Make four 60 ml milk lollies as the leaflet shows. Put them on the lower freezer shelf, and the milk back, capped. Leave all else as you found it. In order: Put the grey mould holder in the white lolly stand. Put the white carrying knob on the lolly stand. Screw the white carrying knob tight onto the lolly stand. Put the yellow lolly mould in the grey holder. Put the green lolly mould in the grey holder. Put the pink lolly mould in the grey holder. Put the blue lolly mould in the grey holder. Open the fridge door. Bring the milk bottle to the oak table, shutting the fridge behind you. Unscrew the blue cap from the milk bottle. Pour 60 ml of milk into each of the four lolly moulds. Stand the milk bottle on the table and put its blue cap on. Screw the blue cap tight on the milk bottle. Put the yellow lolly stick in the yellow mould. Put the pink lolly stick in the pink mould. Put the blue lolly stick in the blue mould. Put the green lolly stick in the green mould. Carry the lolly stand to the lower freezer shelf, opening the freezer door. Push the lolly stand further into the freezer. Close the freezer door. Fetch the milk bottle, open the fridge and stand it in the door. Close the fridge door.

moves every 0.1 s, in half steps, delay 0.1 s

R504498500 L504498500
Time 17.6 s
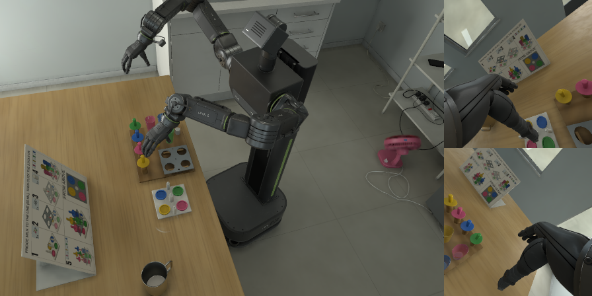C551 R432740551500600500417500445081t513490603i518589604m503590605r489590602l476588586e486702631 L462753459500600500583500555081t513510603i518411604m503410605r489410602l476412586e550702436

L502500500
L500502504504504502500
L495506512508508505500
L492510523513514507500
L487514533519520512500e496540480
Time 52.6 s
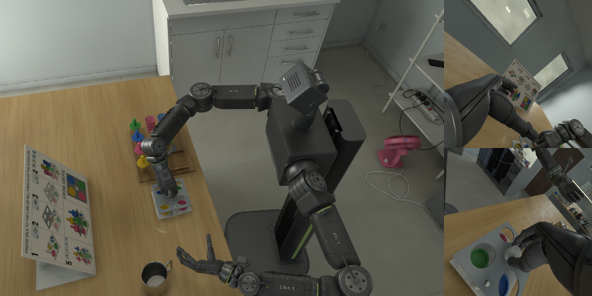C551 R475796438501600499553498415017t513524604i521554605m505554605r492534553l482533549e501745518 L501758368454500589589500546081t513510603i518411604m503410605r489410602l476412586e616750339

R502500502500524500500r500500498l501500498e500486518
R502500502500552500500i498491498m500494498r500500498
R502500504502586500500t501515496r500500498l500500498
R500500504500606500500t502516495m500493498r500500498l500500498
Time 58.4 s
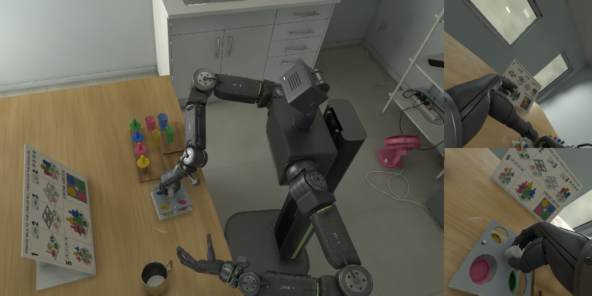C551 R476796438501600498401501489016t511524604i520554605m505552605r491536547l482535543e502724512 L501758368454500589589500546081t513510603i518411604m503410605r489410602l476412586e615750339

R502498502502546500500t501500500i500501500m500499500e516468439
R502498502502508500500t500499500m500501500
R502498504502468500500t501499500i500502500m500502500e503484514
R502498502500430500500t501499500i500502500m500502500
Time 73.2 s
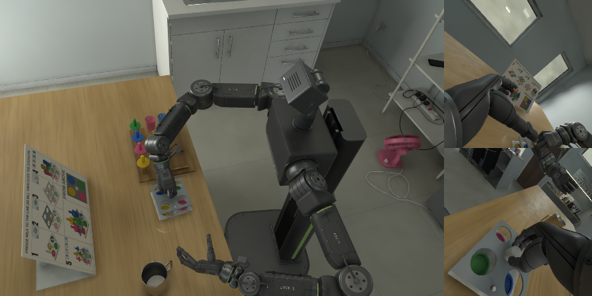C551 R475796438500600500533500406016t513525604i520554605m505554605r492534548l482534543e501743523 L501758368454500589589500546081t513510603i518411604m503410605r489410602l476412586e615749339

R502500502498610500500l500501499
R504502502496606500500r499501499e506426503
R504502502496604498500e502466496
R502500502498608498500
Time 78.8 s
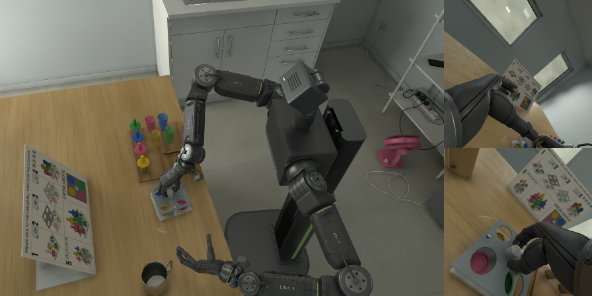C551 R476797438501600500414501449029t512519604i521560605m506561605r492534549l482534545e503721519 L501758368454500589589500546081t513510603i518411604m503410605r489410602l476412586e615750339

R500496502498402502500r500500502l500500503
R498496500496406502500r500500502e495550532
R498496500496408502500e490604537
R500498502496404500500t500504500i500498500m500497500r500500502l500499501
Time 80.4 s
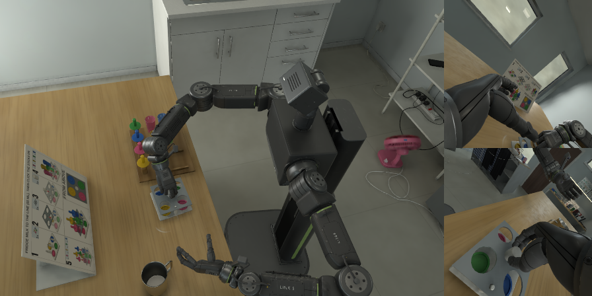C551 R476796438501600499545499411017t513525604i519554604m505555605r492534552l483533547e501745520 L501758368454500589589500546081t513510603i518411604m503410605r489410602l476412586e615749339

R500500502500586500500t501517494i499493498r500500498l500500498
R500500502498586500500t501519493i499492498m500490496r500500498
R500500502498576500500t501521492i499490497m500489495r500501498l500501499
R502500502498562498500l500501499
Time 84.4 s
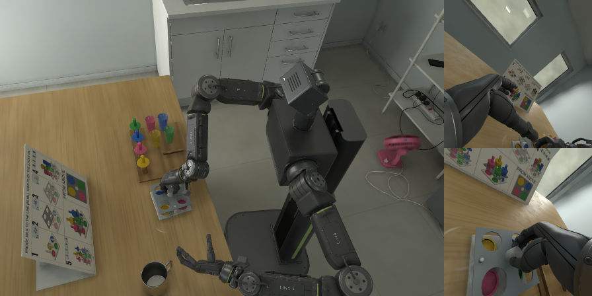C551 R475796437499600498404500529016t510526604i520553604m506555605r491536547l482535542e505718499 L501758368454500589589500546081t513510603i518411604m503410605r489410602l476412586e615749339

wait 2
Rt505511497i499495499m499494498
Rt499500500i500499500m500499500
Rt500499500i500501500m500501500
Rt500499500i500502500m500501500
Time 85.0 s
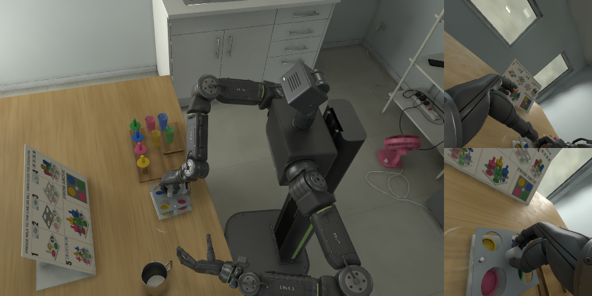C551 R475796437500600498404500528018t509524604i520553605m505556606r491536547l482535542e505718500 L501758368454500589589500546081t513510603i518411604m503410605r489410602l476412586e615749339

Rt501499500i500502500m500502500
Rt501498500i500503500m500502500
Rt502494500i500506500m500505500r500498502l500499503
Rm500503499r500499502
Rr500498505l501498505
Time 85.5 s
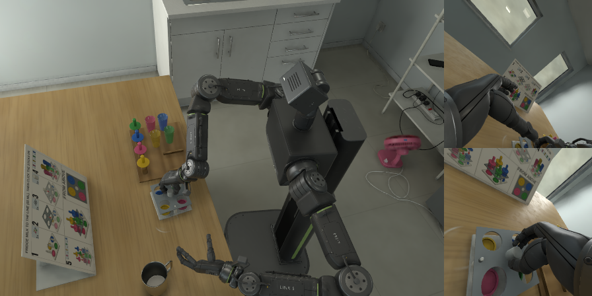C551 R475796437500600498404500529028t511520604i520559605m505561606r491535548l481535544e505718500 L501758368454500589589500546081t513510603i518411604m503410605r489410602l476412586e615749339

Rt501499500r500500504l500499502
Rr500500502l500500501
Rr500500502l500500501
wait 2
R502494504r500500502l501500501
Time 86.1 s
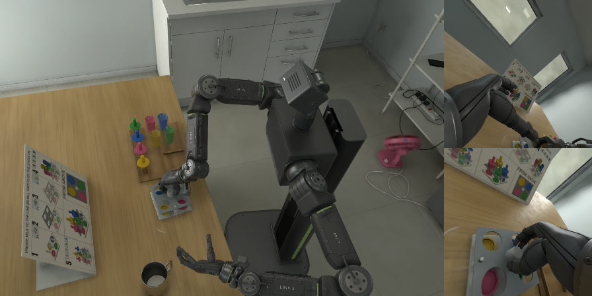C551 R475796437500600498404500529031t512518604i520561605m505561605r492534553l482533548e505718500 L501758368454500589589500546081t513510603i518411604m503410605r489410602l476412586e615749339

R501484506l501500501e504484502
R496470518t501499500i500501500m500501500l500500501e509464507
R490454537l500500501e516442520
R482452563500502500500t500497500i500503500m500503500l500500501e514444546
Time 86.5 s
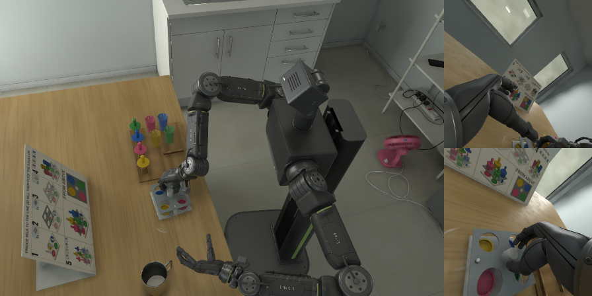C551 R475793439500600498404500528032t512517604i520562605m505562605r492534555l482533549e505716500 L501758368454500589589500546081t513510603i518411604m503410605r489410602l476412586e615749339

R475462588500504500500e507458569
R469476608500504498500t500495500i500504500m500504500e504474587
R464486617502506498500e505482593
R462492621t500495500i500504500m500504500e509490595
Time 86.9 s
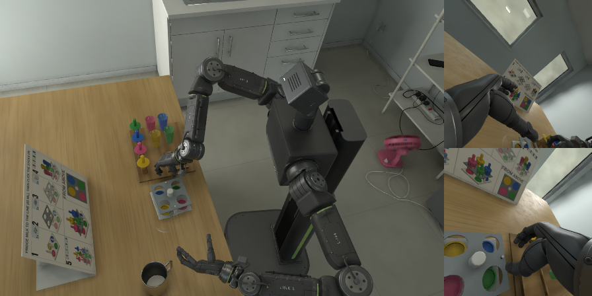C551 R470787454500600498405500530039t512513604i520565605m505566605r492534555l482533550e507707511 L501758368454500589589500546081t513510603i518411604m503410605r489410602l476412586e615749339

R464494621502506500500e511494594
R464494623502506500500t500496500i500505500m500504500e515500594
R464494623502506500500e519500588
R464494623t500496500i500504500m500504500e523514597
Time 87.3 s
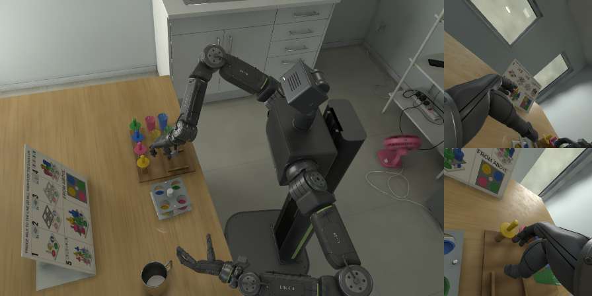C551 R463786475500600499406500533049t512509604i520570605m505570605r492534555l482533550e509706529 L501758368454500589589500546081t513510603i518411604m503410605r489410602l476412586e615749339

R464494621502504500500e524526599
R464494619502506500500e527530593
R467496615502506500500e528538587
R470496600e527530571
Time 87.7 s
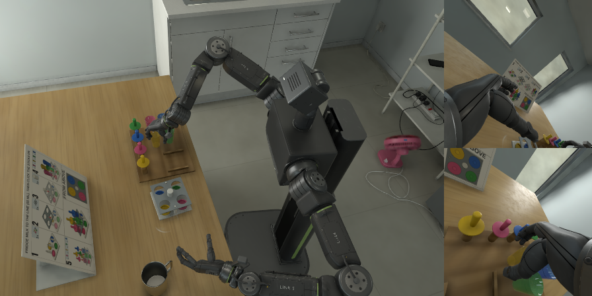C551 R456785496500600499407500536055t512506604i520573605m505573605r492534555l482533550e513709546 L501758368454500589589500546081t513510603i518411604m503410605r489410602l476412586e615750339

R478496576500504500500e519522548
R487498547
R496498524
hold
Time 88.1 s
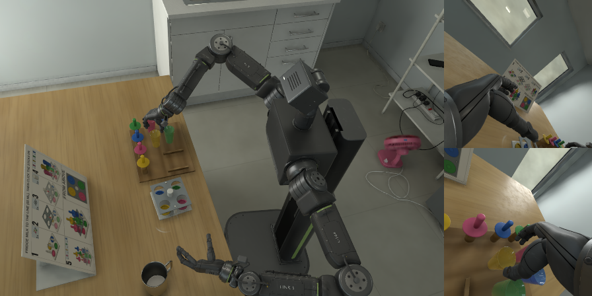C551 R452785509501600499407501538055t512506604i520573605m505573605r492534555l482533550e517713556 L501758368454500589589500546081t513510603i518411604m503410605r489410602l476412586e615749339

hold
hold
R502506500
R502516500e494520501
R502532500e490536503
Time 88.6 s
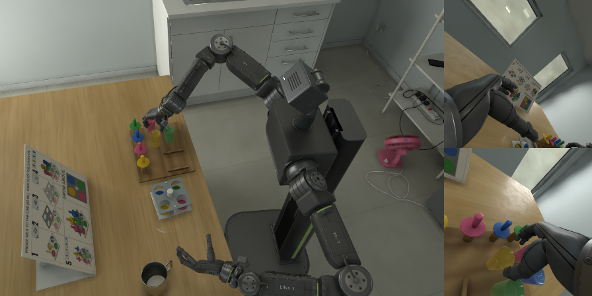C551 R452785509500600500407500538055t512506604i520573605m505573605r492534555l482533550e518713557 L501758368454500589589500546081t513510603i518411604m503410605r489410602l476412586e615749339

R502542502502500500500t500504500i500496500m500497500
R502544502t500506500i500494500m500495500
R502538502500500502500t500506500i500494500
R502526502t500505500i500495500m500495500
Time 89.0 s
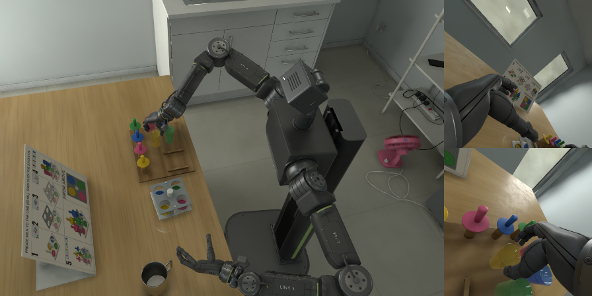C551 R452791509500600501407500538049t512509604i520569605m505570605r492534555l482533550e516719557 L501758368454500589589500546081t513510603i518411604m503410605r489410602l476412586e615749339

Rt500504500i500495500m500496500
R502504502t500504500i500495500m500496500
Rt501500500i499500500m500501500
Rt501506500i499499500m500499500
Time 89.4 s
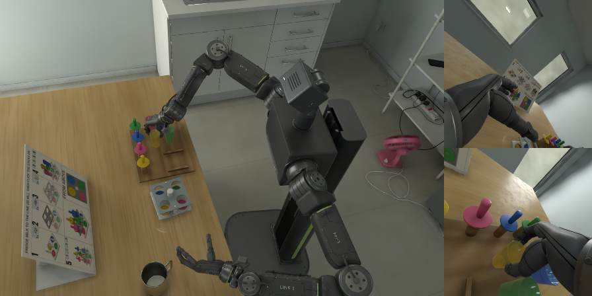C551 R452795509500600500407500538041t512512604i520564605m505566605r492534555l482533550e515721557 L501758368454500589589500546081t513510603i518411604m503410605r489410602l476412586e615749339

Rt501511499i499497500m500497500r500500498l501500498
Rt500513498i500494499m500495499
Rt500511498r500500498
Rt500511498i500492499m500493499r500500498l500500498
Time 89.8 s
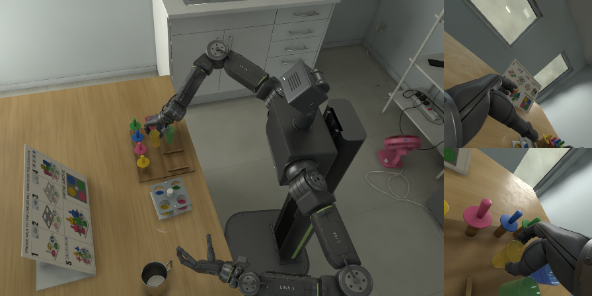C551 R452795509500600500407500538039t513514604i520565605m505566605r492534554l482533548e515721557 L501758368454500589589500546081t513510603i518411604m503410605r489410602l476412586e615749339

R502498502r500500498
R502486498t500512498r500500498l500500498
R505472492r500500498l500501498
R509452475500496500500
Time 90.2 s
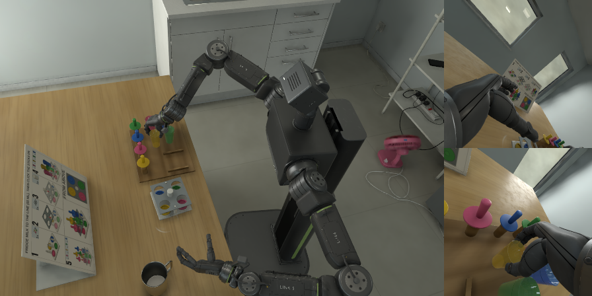C551 R452794509500600500408500538039t512513604i520564605m506565605r492534551l482533546e515721557 L501758368454500589589500546081t513510603i518411604m503410605r489410602l476412586e615749339

R512442455500492500500t501513498i499494499r500500498l500501498
R517444427500486500500e488466463
R521454406500482500500r500501498e479468446
R525464388500480500500e474472435
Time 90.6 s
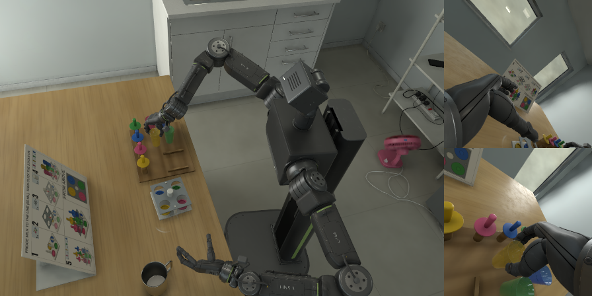C551 R453786502500600500406500534039t512513604i520564605m506565605r492534549l482534544e515716554 L501758368454500589589500546081t513510603i518411604m503410605r489410602l476412586e615749339

R528470382500478500500e473480429
R530474380500478500500e473482425
R530474380498478500500r500501499l500501499e477482423
R530474380498478500500
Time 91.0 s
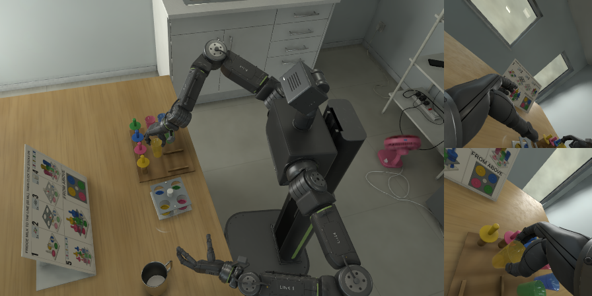C551 R458780481500600501402499522039t512513604i520564605m506565605r492535548l482534543e511712542 L501758368454500589589500546081t513510603i518411604m503410605r489410602l476412586e615749339

R528474380498478500500
R528474382500478500500e493472407
R528474382500478500500e497470403
R528474380498478500500e499480405
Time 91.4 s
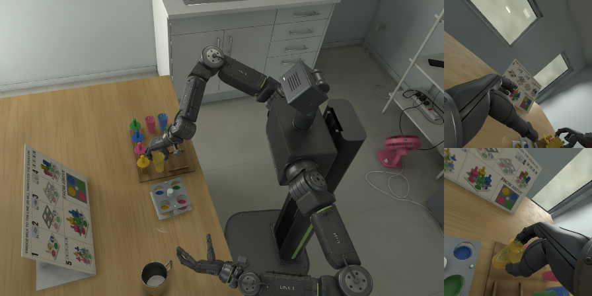C551 R463776460500600501400500509039t512513604i520564605m506565605r492536547l482535543e508709527 L501758368454500589589500546081t513510603i518411604m503410605r489410602l476412586e615750339

R530480382498478500500e499494409
R527488388498480500500t502512498e500504416
R524496398498480500500e500512420
R520502422498484500500
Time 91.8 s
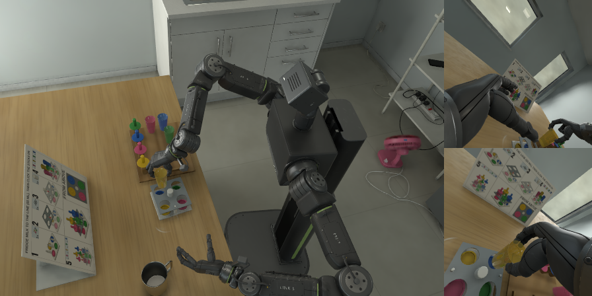C551 R468772436500600501400500494039t513513604i520564605m506565605r492536547l482535543e508706507 L501758368454500589589500546081t513510603i518411604m503410605r489410602l476412586e615749339

R515506447498490502500
R509504475
hold
hold
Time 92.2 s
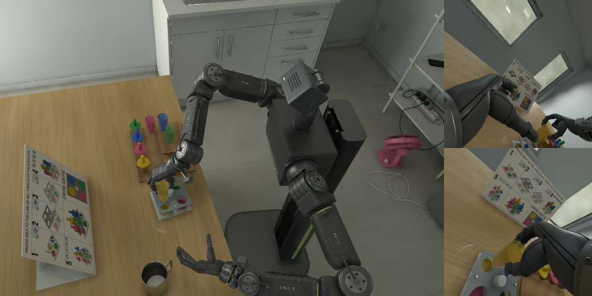C551 R470773427500600500401500489039t513513604i520564605m506565605r492536547l482535543e508708502 L501758368454500589589500546081t513510603i518411604m503410605r489410602l476412586e615749339

hold
hold
R502506500
R504514500
R504528500502498502500
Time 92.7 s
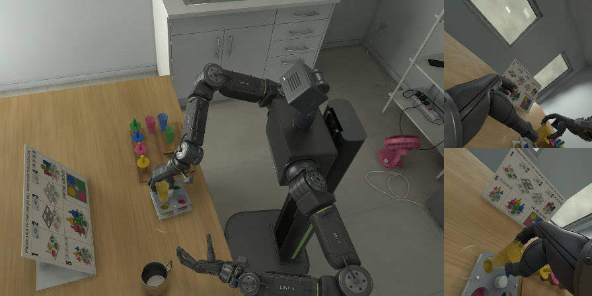C551 R470774426500600500401500488039t513513604i520564605m506565605r492536547l482535543e508709502 L501758368454500589589500546081t513510603i518411604m503410605r489410602l476412586e615749339

R504540500
R506550501502500502500
R504556502502500502500
R504556502e496524481
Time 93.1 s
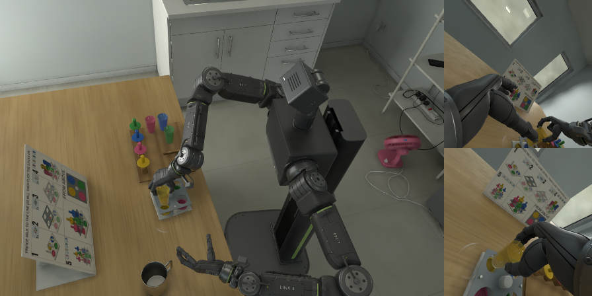C551 R470780426499600501401499488039t513513604i520564605m506565605r492536547l482535543e507711500 L501758368454500589589500546081t513510603i518411604m503410605r489410602l476412586e615749339

R502554502
R502548502500500502500
R502540504t500512498e490536495
R502532504e490536499
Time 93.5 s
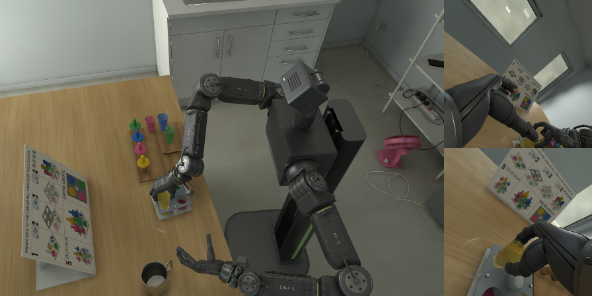C551 R471791426498600502401498488039t513513604i520564605m506565605r492536547l482535543e506717498 L501758368454500589589500546081t513510603i518411604m503410605r489410602l476412586e615749339

R502524504e490536501
R502516502
R502510502
hold
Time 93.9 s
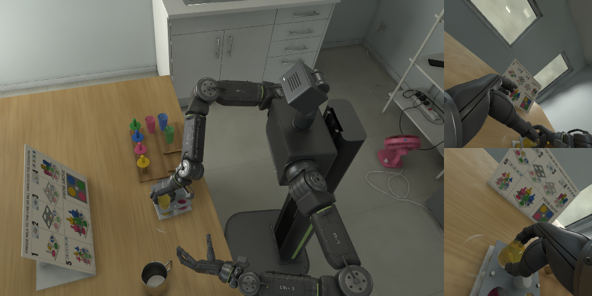C551 R470795426498600502401498488039t513513604i520564605m506565605r492536547l482535543e504721498 L501758368454500589589500546081t513510603i518411604m503410605r489410602l476412586e615749339

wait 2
R502502502t500509499i500496500m499495499
Rt500503500i500499500m500498500
Rt500499500i500501500m500501500
Rt500499500i500501500
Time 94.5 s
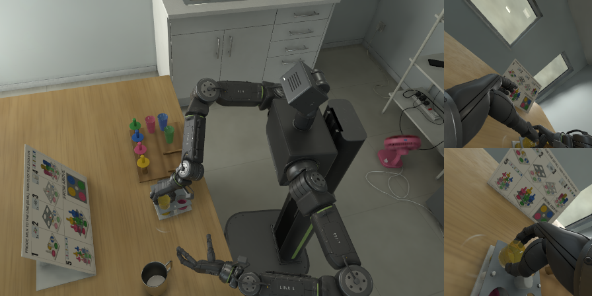C551 R470795426497600502401498488040t512512604i520564605m505565605r492536547l482535543e504722498 L501758368454500589589500546081t513510603i518411604m503410605r489410602l476412586e615749339

Rt500498500i500502500m500502500
Rt500498500i500503500m500503500
Rt500495500i500506500m500506500r500499501l500499501
Ri500506500r500499504
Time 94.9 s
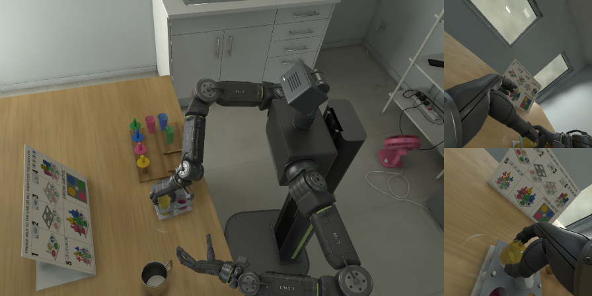C551 R470796426498600502401498488045t512510604i520567605m506568605r492536547l482535543e504722498 L501758368454500589589500546081t513510603i518411604m503410605r489410602l476412586e615749339

Rr500499503l501498504
Rr500499506l500499503
Rl501499505
hold
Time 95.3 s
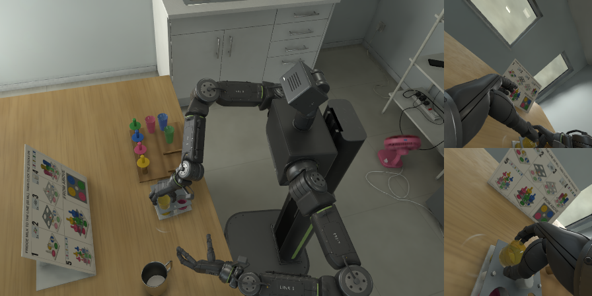C551 R470795426498600502401498488053t512506604i520572605m506572605r492534551l482533546e504722498 L501758368454500589589500546081t513510603i518411604m503410605r489410602l476412586e615749339

Rr500500502l500500503
R502494502
R502486502l500500501
R502470502
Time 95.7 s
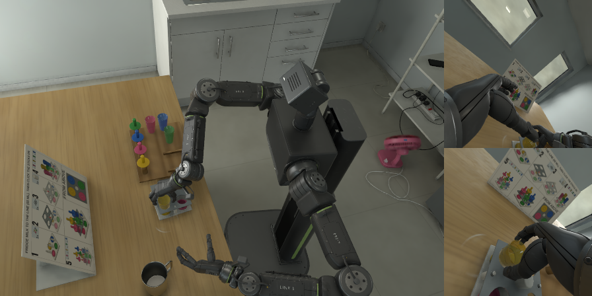C551 R470795426498600502401498488054t512506604i520572605m506573605r492534555l482533550e504721499 L501758368454500589589500546081t513510603i518411604m503410605r489410602l476412586e615749339

R503456506
R502452520
R500456540
R499470574e500472566
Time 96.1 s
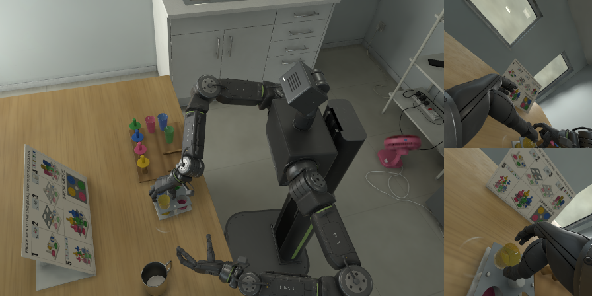C551 R471789427497600502401498488054t512506604i520572605m506573605r492534556l482533550e505718501 L501758368454500589589500546081t513510603i518411604m503410605r489410602l476412586e615749339

R498482602500500498500e501472593
R496494622e503480609
R497498632e509486617
R497498634500500498500e518488622
